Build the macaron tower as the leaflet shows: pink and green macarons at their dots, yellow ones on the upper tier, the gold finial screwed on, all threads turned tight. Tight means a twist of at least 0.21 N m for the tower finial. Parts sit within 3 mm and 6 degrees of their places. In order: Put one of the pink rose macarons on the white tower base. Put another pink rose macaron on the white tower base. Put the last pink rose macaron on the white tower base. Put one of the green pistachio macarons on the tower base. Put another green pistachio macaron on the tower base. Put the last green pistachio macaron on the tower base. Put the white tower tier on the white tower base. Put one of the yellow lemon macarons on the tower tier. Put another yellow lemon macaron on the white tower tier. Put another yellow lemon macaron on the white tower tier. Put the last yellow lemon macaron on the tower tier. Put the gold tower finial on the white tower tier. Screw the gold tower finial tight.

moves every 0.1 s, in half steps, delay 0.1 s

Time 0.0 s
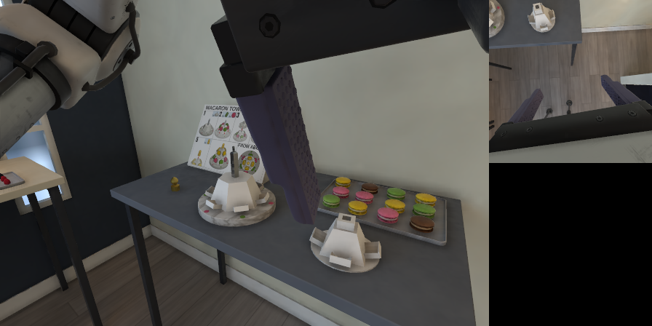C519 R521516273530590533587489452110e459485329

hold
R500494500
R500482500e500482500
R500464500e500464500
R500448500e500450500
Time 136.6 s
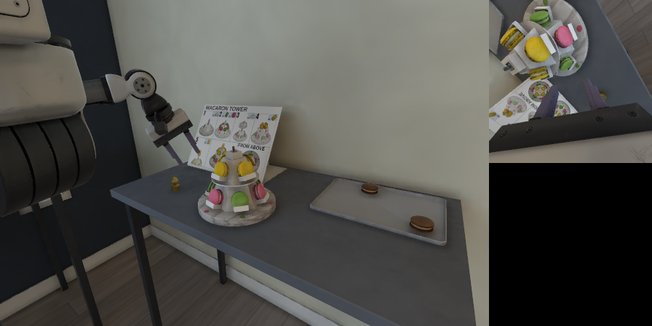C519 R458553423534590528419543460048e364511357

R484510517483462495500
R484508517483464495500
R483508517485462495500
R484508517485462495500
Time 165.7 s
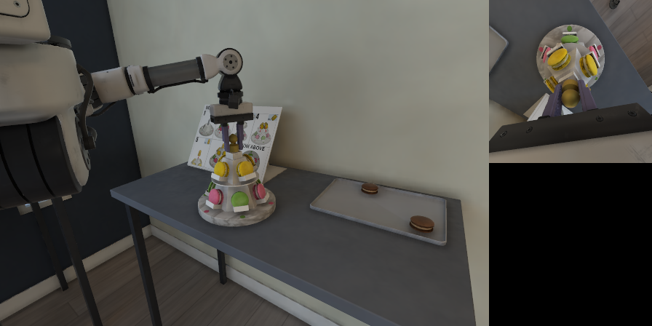C519 R491549423501600500404501473029e406505395

R498500500500584502500
R500500500500540502500
hold
hold
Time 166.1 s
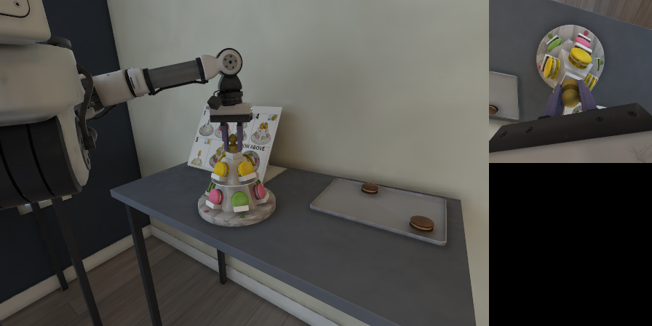C519 R491549423501600500402501520029e406507395

R500500500500500502513
hold
hold
hold
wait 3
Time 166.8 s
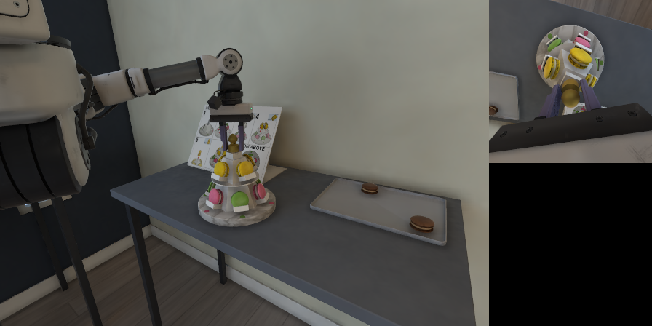C519 R491549423500600500402500520042e407506395

R500500500500468500500
R500500500500426500500
R498500500500396500500
R498500500502388500500
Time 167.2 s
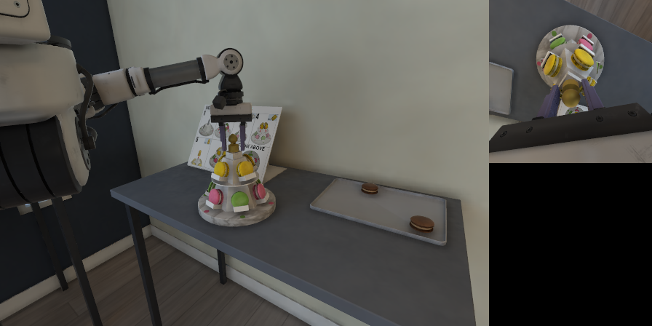C519 R491549423500600500400500497042e407505395

R500500502502386498500
R500498502502386498500
R500498500500386498500
R500500500500386500500
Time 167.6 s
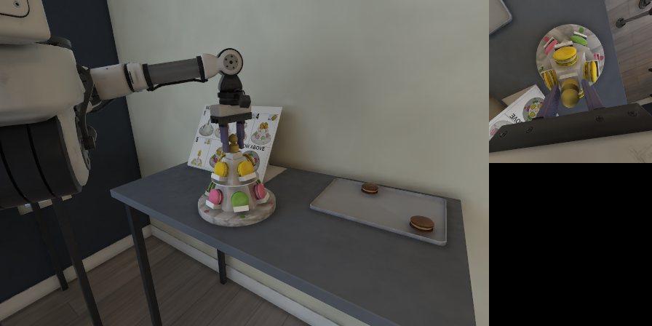C519 R491549423500600500431500428042e406502395

R500500500500386500500
R500500500502386500500
R500500500502386498500
R500500500502386498500
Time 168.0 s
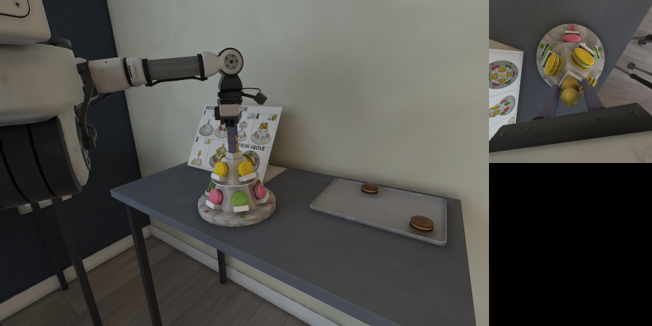C519 R491549423500600500503500400042e406497394

R500498500500386498500
R500500500500388498500
R500500502500388498500
R500500500500386500500
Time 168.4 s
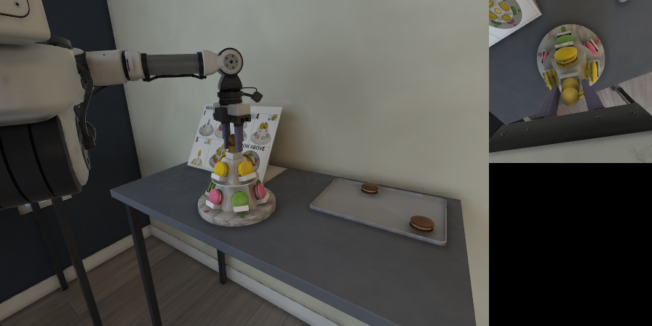C519 R491549423500600500573500431042e406493392

R500498500500386500500
R500498500502386500500
R500500500502386498500e498502500
R500500500502386498500
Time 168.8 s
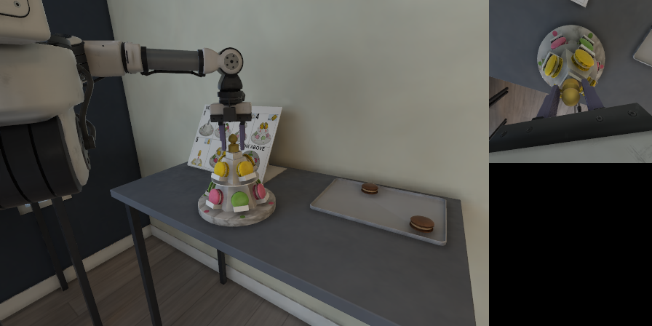C519 R491549423500600500600500503042e407487391

R500502500500386498500e500496498
R498500500500386500500e500502500
R500500500500386500500e500506502
R500500500500388498500
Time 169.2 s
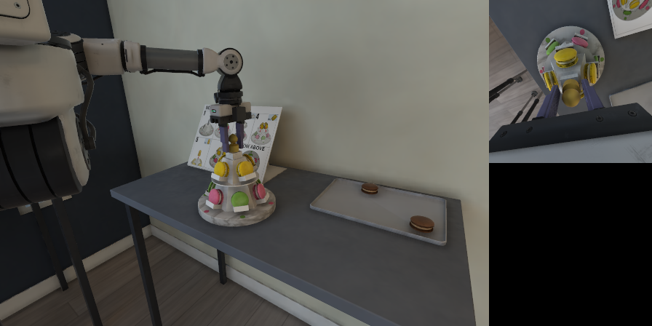C519 R491549423500600500568500573042e407487391

R500500502500418500500
R500498500500460500500
hold
R500500500500500500460
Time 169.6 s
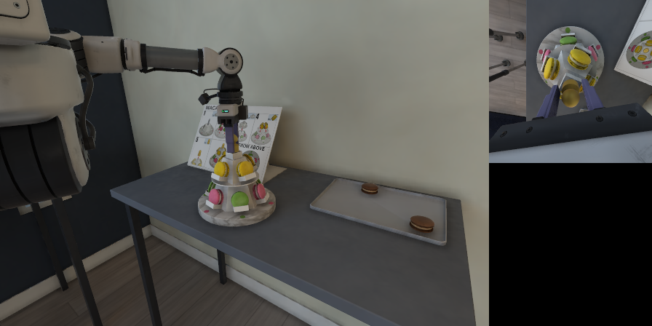C519 R491549423500600500518500598042e407485390

R500500500500502500460
R500500500500500500460
R500500500500500500465
R500500500500502500500
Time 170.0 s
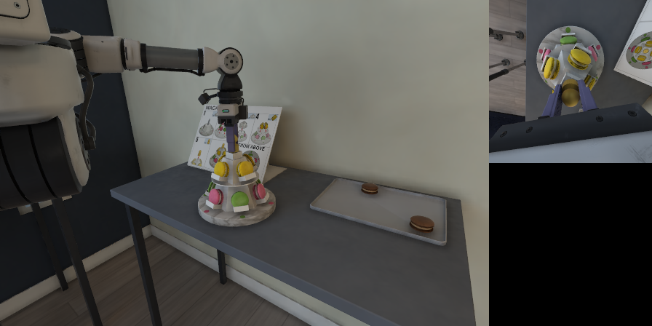C519 R491549423500600500518500598029e407485390

R500500500500534500500
R500502500500576500500
R500502500500608500500e496536511
R500502498500618502500
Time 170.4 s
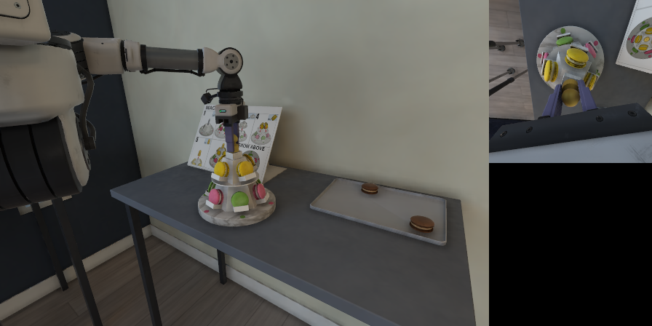C519 R491549423500600500540500591029e407487391

R500502498500620502500
R500502498498618502500
R500502498498618502500
R498502498498620502500
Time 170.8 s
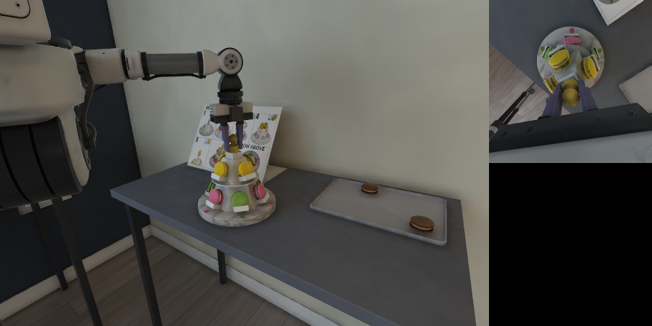C519 R491549423500600500594500533029e406493392

R498502498498620502500e500532508
R498502498498618502500
R498502498500618502500
R498502498500620502500
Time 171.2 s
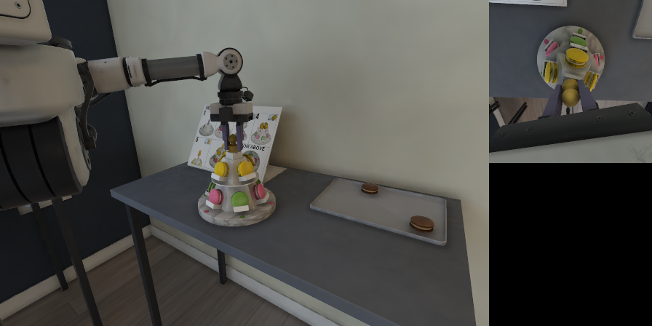C519 R491549423501600500589499454029e406499394

R498502498500620502500
R498502498499620504500
R496502497499618504500e501522504
R496502497500618502500
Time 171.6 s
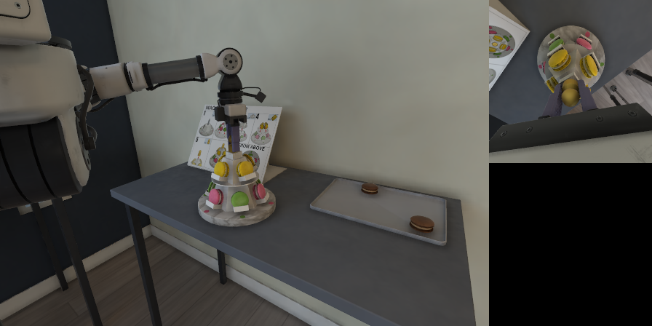C519 R491549423501600500526500403029e406502395

R498502498498618502500
R498500500500620502500e500498500
R498500500500620502500e498486498
R498500500500618502500
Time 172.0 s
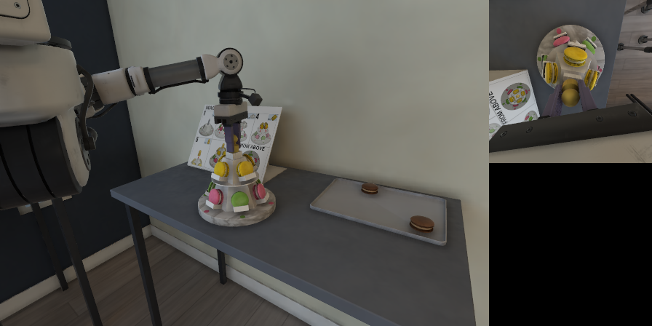C519 R491549423501600500447500415029e407505395

R498500500500608502500
R498500500500594502500
R498500500500576502500
R498500500500560502500
